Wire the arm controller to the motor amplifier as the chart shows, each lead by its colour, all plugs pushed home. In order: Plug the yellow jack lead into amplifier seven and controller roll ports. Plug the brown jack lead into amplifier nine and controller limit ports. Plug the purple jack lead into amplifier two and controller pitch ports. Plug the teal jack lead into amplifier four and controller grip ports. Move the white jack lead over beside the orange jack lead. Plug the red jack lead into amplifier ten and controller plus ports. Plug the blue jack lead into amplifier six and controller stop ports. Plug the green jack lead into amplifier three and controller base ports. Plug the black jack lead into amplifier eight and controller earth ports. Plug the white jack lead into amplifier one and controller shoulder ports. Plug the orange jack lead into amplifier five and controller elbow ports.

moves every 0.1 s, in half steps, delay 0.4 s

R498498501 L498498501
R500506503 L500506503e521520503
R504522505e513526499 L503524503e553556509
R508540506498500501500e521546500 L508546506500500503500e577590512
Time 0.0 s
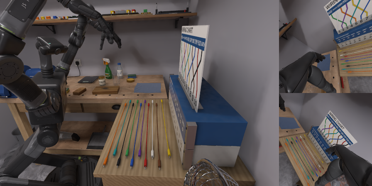C524 R457508396500600500594500534096t515488623i521606624m504606625r487607622l472604602e394518357 L453524487500600500406500466096t515512623i521394624m504394625r487393622l472396602e385513532

R510552505e523558499 L510556505e576598508
R504552505e517560498 L504554505498500501500e552580505
R496544501e514558501 L496542501e524556503
R486524499e509546508 L487522501e503532497
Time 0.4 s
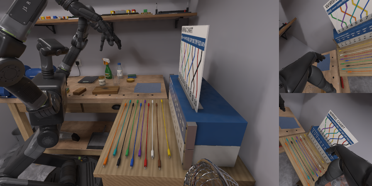C524 R458511397500600500594500534096t515488623i521606624m504606625r487607622l472604602e395520357 L453527487500600500406500466096t515512623i521394624m504394625r487393622l472396602e389517533

R482504497502500499500 L483502499502500499500
R486494499
hold
L498502501500500500500
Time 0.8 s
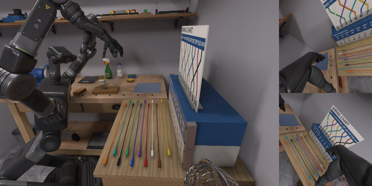C524 R459522397499600500594501534096t515488623i521606624m504606625r487607622l472604602e399532357 L455538488499600499406499466096t515512623i521394624m504394625r487393622l472396602e400534535

hold
hold
Lm500502500
Li498500500m500519499r500511501l500502501
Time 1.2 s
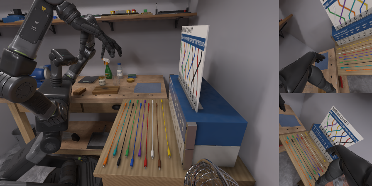C524 R457522396500600500594500534096t515488623i521606624m504606625r487607622l472604602e399534358 L453537487500600500406500466096t515512623i521394624m504394625r487393622l472396602e399535535

Li496500500m500544485r500542494l502524507
Li495500500m502555462r502563467l506554496
Lm502541456r503551448l507561468
Li498500500m502518469l505539455
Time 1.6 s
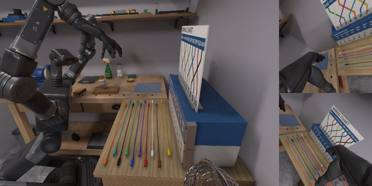C524 R457522397499600500594500534096t515488623i521606624m504606625r487607622l472604602e399535358 L453538487500600500406500466096t515512623i521394624m504395625r487393622l472396602e399535535

Ll501511465
Lm500501494l500499484
Lm500500495r500499495l500499494
Rm500498500 Ll501500497
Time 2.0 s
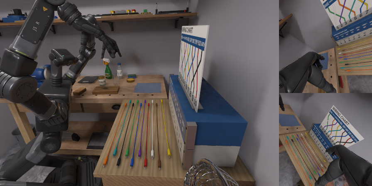C524 R457522397499600500594500534096t515488623i521606624m504606625r487607622l472604602e399535358 L453537487500600500406500466072t515512623i516396624m506455585r490460581l478459587e399535535

Ri498500500m500481499r500489501l500498501
Ri496500500m500456485r500458494l502476507
Ri495500500m502445462r502437467l506446496
Rm502459456r503449447l507439468
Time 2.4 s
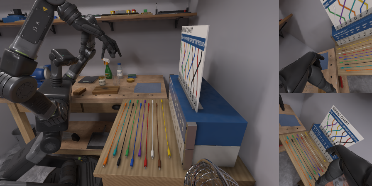C524 R457522397499600500594500534096t515488623i521606624m504606625r487607622l472604602e399535358 L453537487500600500406500466072t515512623i515395624m506457575r490460568l478461561e399535535

Ri498500500m502482469r502477457l505461455
Rl501488465
Rm500499494r500500496l500500486
Ri500499500m500500495r500500495l500501493
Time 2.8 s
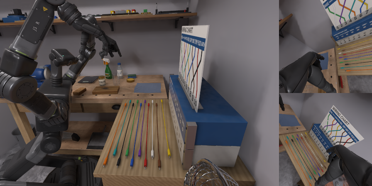C524 R457522397499600500594500534076t515488623i517605624m505553599r488550603l476563606e399535358 L453538487500600500406500466072t515512623i515394624m506457574r490460566l479461560e399535535

R498506501500498497500t500506501i500494501 Lt500494501i500505501
R500522503500496494500t500511501i500489501 L497500503t500489501i500511501e493496501
R503550503501492489500t500512501i500486498 L497502505502500499500t500488501i500511501e488492505
R507580502501486483500t500511499i499486492 L494502508503502500500t500489499i500512496e487492506
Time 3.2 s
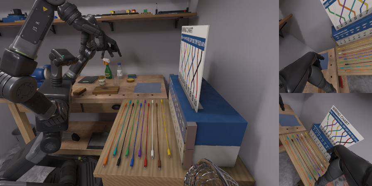C524 R457522397500600500594500534072t515488623i516605624m506543577r490540570l478538563e399535358 L453538487500600500406500466072t515512623i515394624m506457574r490460566l479461560e399535535

R507600502503482479500t500511494i500486485 L494500511504502502500t500489493i500513487e488492508
R508612503503480476500t500513485i501488485 L494502511504502502500t500488486i500514483e488494508
R510614505505480475500t500511484i501490491 L495504512506502500500t501489484i501511487e487492509
R512616505503480476500t500509488i501490497 L493506514t501491488i501510494e487494509
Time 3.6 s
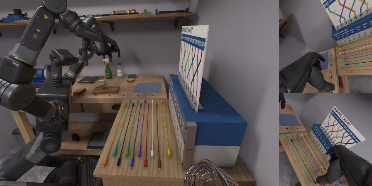C524 R459529397505600501592495538053t515499624i516590624m506544574r490540566l478539559e399539353 L453538488500600501406500466054t515501624i516406625m506457574r490460566l479461560e398535535

R511614506503480476500t501510495i501495500 L493502514503502500500t501489494i501510499e487492509
R510618505503478476500t502510498i501495500 L493502514504502502500t501490498i501505500e488494508
R511616506503478476500t501504500i500499500 L495504512506502500500i501505500e488492505
R512616505503480476500t500503499i501494498m500500499r500501498l501501499e587706551 L495506512506502500500t499501500i500502499e488494505
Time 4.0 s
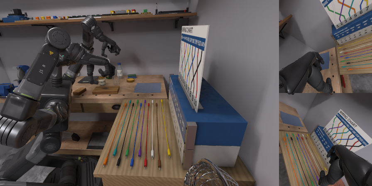C524 R462551397521598505585480549029t516515610i516574608m506544574r490540566l478539559e403562338 L453539490499600504406500467030t516485610i516424608m506457574r490460566l479461560e396533537

R516602512503480479500t499497500i500497500m500500501r500501500l501500500e561680564 L493504514504502502500t499496498i501509496m500500498r500500497l500500498e490496506
R521584521502478485500t500502500m500500501 L492504515504502502500t500501500i500501500m500500501r500500499l500500499
R533544541503476492500t501503500m500500501l500500501 L490504516506504500500t501497500m500500501
R547502560504476499500 L490508519508504501500t501498500i500501501m500500501
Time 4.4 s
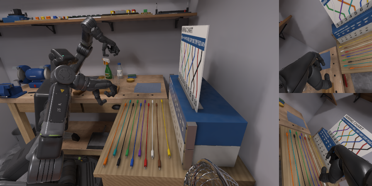C524 R465575398536593512572465560017t517524607i517569608m506544574r490540566l478539559e419598336 L452540492498600507405501468015t517475606i517432608m506457574r490460566l479461560e393532539

R552474569505476503500t501505498i501494497m500500499r500500499l500500499 L490508519507504502500t501490497i502510496m500500497r500500498l500499498
R546466566505480506500t501510496i502488494m500500497r500500497l500500497 L492506518507502502500t500499500i500501500m500499500r500500501l500500501
R541466560505482506500t500500501i500501500m500501500r500499500l501500500 L492506515506502500500i499496501m500500501
R536468551504486505500m500500501r500500501l500500501 L493504514506502500500t500504502m500500502
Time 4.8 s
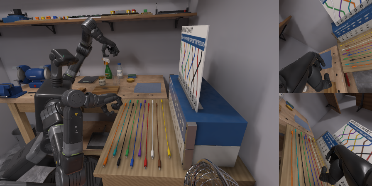C524 R471589404542588520558456569014t517526606i517566608m506543574r490540566l479539560e428626347 L451541495498599511404501471013t517474606i518434607m506457574r490460565l479461559e391531541

R528472542504490502500e513442499 L493504514504502502500i499497501
R524474537500492500500e548482527 L494504511504502502500
R520476538497492500500 L495504510504502502500
R510478536487500498500 L496504511504502502500
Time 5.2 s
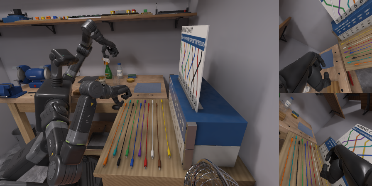C524 R480583417535589528550457576006t518531605i518561606m506544573r490540565l479539558e428611342 L450543498497599516404502472010t517471606i518436607m506456574r490460566l479461560e391532544

R495478531478508493500 L494500511503502500500
R483480526468514488500 L491500511504502499500
R478482524467516486500 L491502511
R479484521464516486500 L494504511504502502500
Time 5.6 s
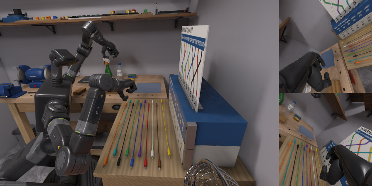C524 R485579425533590528545459579012t517528607i518566607m506543574r490540566l478539559e436605346 L449544500496598519404501474012t518472606i517434608m506457574r490460566l479461560e390533545

R480486520464518486500e537448545 L495504510504502502500
R479486521463518487500e527436537 L495502510
R479486521464518486500e516428531 L494502508503500500500
R479488521464516486500e510424533 L492502509503502500500
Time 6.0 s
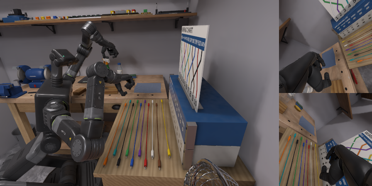C524 R483576429541591506550472582012t517528607i518566607m506543574r490540566l478539559e447599356 L448545502496598521403502475012t518472606i517434608m506457574r490460566l479461560e390533547

R479488521464516486500e508424533 L494502511506502500500
R479490521463516487500e504424539 L494502511
R479490521463518487500e497418537 L495504510503502500500
R479488521465516488500e482408531 L494502508503502500500
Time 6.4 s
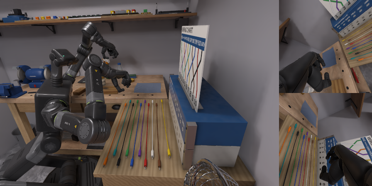C524 R479574432549585478558487580012t517528607i518566607m506543574r490540566l478539559e453587364 L448546504495597524403501476012t518472606i517434608m506457574r490460566l479461560e389533548

R482490519468516488500e472408529 L495504510
R486492515474512491500e473424524 L495500507503500500500
R489496509481508493500e480448520 L495500504
R494496505e489474512
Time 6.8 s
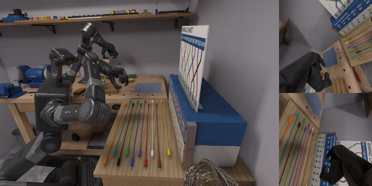C524 R476571434552571452567501574012t517528607i518566607m506543574r490540566l478539559e453571371 L447547506496596526403502477012t518472606i517434608m506457574r490460566l479461560e389533549

R497496503496502498500e497490505
L498498501
R497498500500500500500
hold
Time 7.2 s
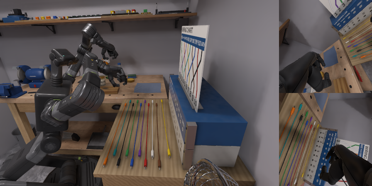C524 R474570436552559437573509568012t517528607i518566607m506543574r490540566l478539559e448556376 L447547507495596528403502477012t518472606i517434608m506457574r490460566l479461560e389534550

hold
hold
R496496501 L493496501
R494496502
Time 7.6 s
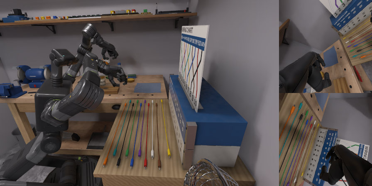C524 R474570436551558437573509568012t517528607i518566607m506543574r490540566l478539559e448554377 L447547507495596528403502477012t518472606i517434608m506457574r490460566l479461560e389534550

hold
hold
hold
B500499499
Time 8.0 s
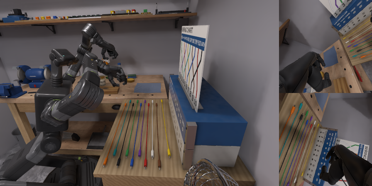C524 R473570436551558437573509568012t517528607i518566607m506543574r490540566l478539559e448554376 L446547507495596528403502477012t518472606i517434608m506457574r490460566l479461560e388534550

B502496490
B504491476
B506485460
B508479446
B510475436
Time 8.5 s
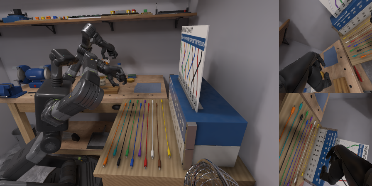C524 R473570436551558437573509568012t517528607i518566607m506543574r490540566l478539559e448554376 L446547507495596528403502478012t518472606i517434608m506457574r490460566l479461560e388534550

B510473431
B510472428
B510473432
B509476439
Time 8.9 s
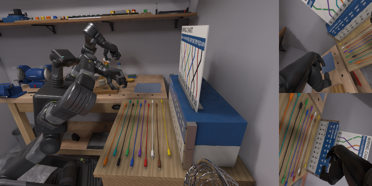C524 R474569419544558432580509560012t517528607i518566607m506543574r490540566l478539559e443554362 L455547492498596528401502488012t518472606i517434608m506457574r490460566l479461560e402534540

B507481450
L498498507500502500500 B505486464
B503492480
L498498507500500500500
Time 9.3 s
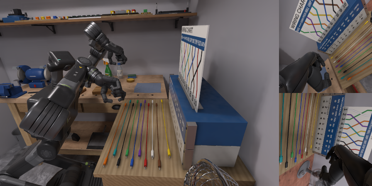C524 R472570383530558424590509542012t517528607i518566607m506543574r490540566l478539559e429554335 L468547459504596528400502509012t518472606i517434608m506457574r490460566l479461560e426534518

hold
hold
hold
hold
